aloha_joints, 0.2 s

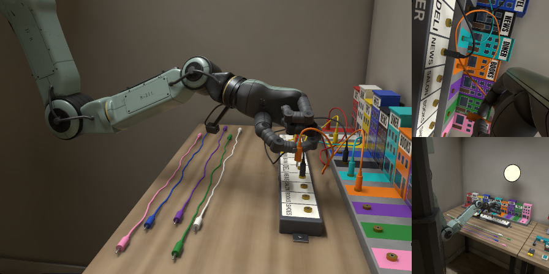R joints 46 11 103 -23 -45 -48, 466 -543 121, -19 -88 -44, 97 -25 7, 0, tips 22 41 128, 25 65 131, 8 54 76, -13 51 68. Torso joints 541. Base. Camera 12 -1022 330, 46 84 -28, 88 -48 -1
[0.802, 0.197, 1.798, -0.408, -0.789, -0.838, 0.00, 0.022, 0.041, 0.128, 0.025, 0.065, 0.131, 0.008, 0.054, 0.076, -0.013, 0.051, 0.068, 0.541, 0.000, 0.000, 0.000]

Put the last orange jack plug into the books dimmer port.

[0.803, 0.192, 1.668, -0.513, -0.631, -0.747, 0.00, 0.023, 0.050, 0.124, 0.026, 0.057, 0.126, 0.008, 0.053, 0.076, -0.013, 0.051, 0.067, 0.541, 0.000, 0.000, 0.000]
